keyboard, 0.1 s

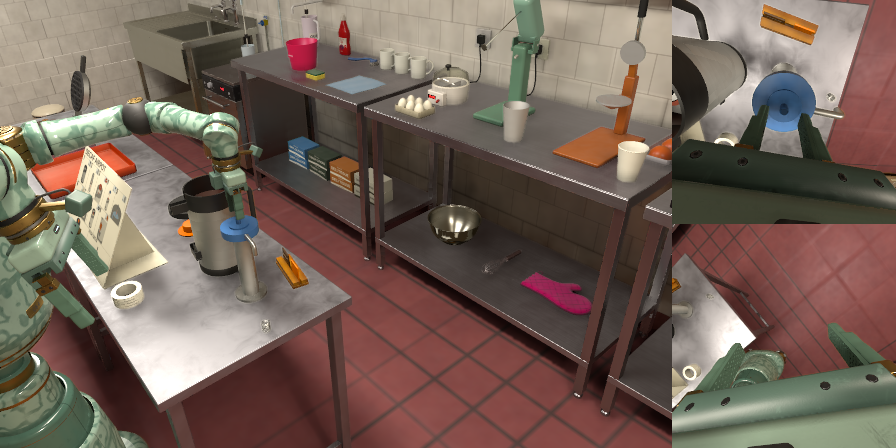R -384 467 620, 32 94 8, 19 1 -98, 110. L -294 663 1184, 0 100 0, 49 0 -87, 40. Base. Camera 925, -3 52 85, 100 6 0

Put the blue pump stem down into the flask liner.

L> f8
